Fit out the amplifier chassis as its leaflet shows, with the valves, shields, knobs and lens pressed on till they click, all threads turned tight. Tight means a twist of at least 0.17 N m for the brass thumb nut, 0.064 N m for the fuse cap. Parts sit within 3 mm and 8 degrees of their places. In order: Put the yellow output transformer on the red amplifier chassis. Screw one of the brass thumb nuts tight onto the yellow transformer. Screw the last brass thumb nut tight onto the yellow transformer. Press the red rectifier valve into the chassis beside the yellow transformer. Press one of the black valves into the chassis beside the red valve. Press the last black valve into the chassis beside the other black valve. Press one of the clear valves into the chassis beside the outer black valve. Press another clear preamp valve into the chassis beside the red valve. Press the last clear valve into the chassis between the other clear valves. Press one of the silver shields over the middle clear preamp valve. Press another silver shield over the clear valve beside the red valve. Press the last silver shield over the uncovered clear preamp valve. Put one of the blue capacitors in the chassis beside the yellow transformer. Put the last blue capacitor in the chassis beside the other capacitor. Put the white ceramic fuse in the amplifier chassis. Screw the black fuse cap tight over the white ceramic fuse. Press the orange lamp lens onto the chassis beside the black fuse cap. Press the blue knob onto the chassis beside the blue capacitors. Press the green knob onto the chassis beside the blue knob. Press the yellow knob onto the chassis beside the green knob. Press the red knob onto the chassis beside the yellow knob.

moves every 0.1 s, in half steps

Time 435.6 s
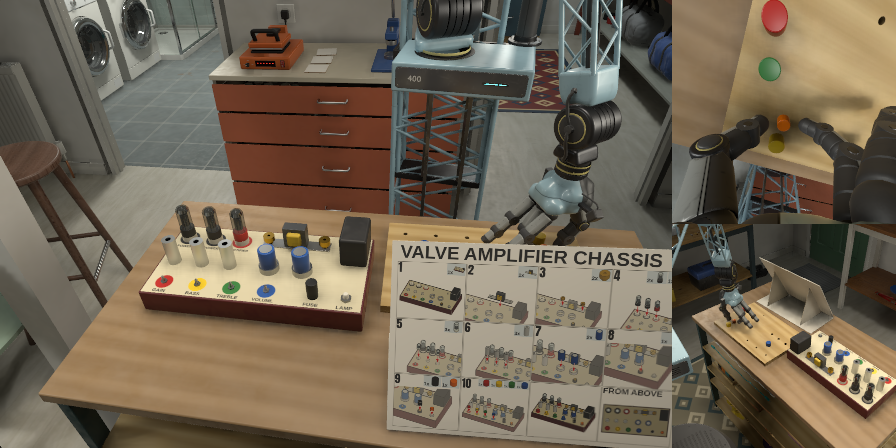C538 R605666442496600499402496481040t500467676i530623659m500530678r470622659e589492482

Rt500508500m500493500
Rt500511500m500490500
Rt500511500m500489500
Rt500505500
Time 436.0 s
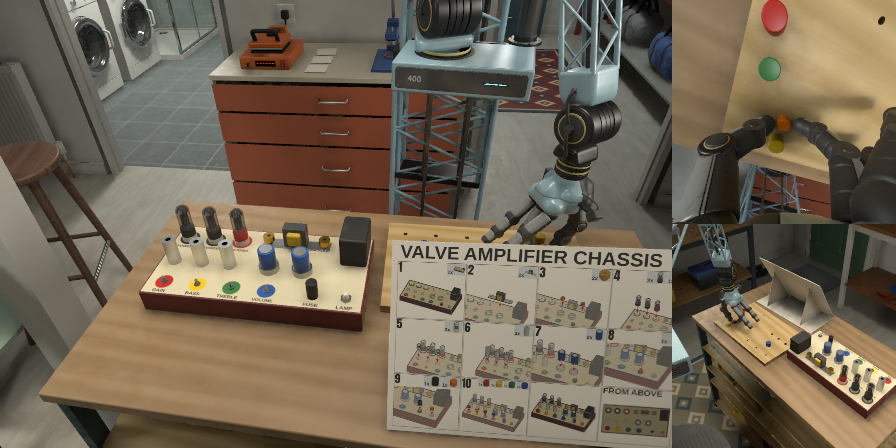C538 R605666442496600499402496481020t500477676i530624657m500521678r470621660e590492482

Rt500510496i500497503m500486495r500501499
Rt500521490i500493506m500470485r500498501
Rt500531484i500493506m500457474r500495504
Ri500492506m500457474r500494505
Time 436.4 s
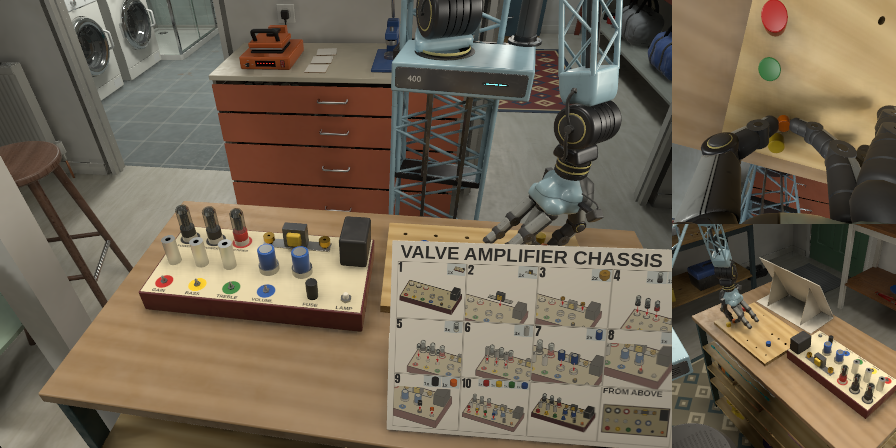C538 R605666442496600499402496481012t500482675i530619662m500517677r470616665e590492482

Rt500530485i500492506r500495504
Rt500529485i500492506m500456473r500496503
Ri500492505r500496502
Ri500492505r500497502
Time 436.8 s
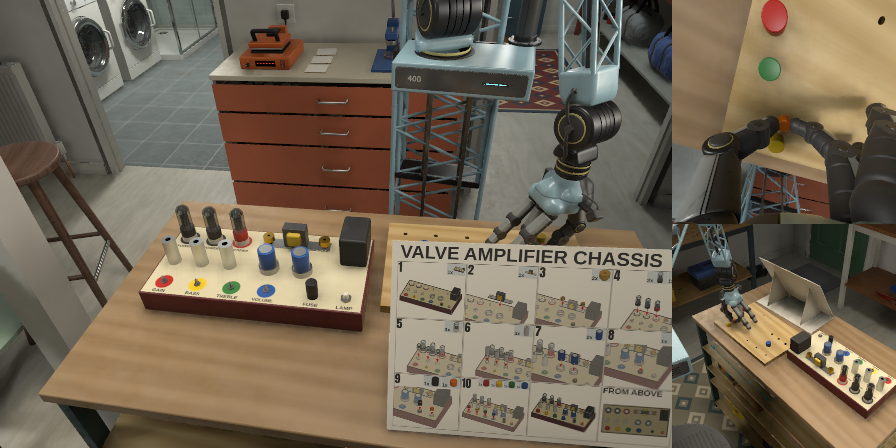C538 R605666442496600499402496481011t500482675i530610669m500517677r470609669e589492482

Ri500492505r500498501
Ri500492505r500495503
hold
hold
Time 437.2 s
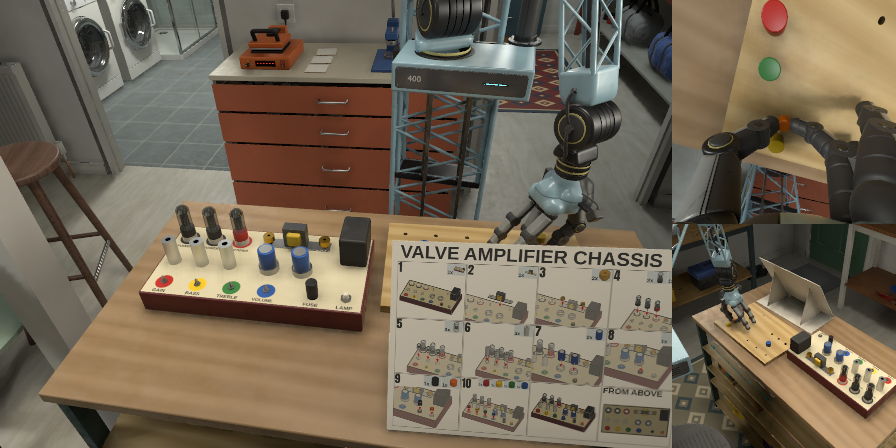C538 R605666442496600499402496481011t500482675i530600674m500517677r470605672e590492482

Ri500499500r500497502
R494492498
R485476496500498500500
R461470492500492500500i500497501r500500499
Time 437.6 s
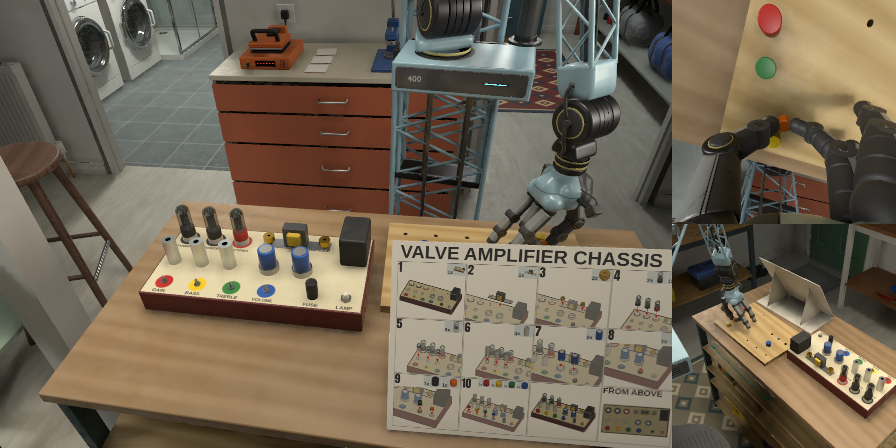C538 R603662442496600498402496479011t500482675i530599675m500517677r470602674e588490484

R430476485502486501500
R407484479502482501500i500496501r500499500e424476511
R395488478501480498500i500498501r500495502e414478511
R389490478501480498500e415480514
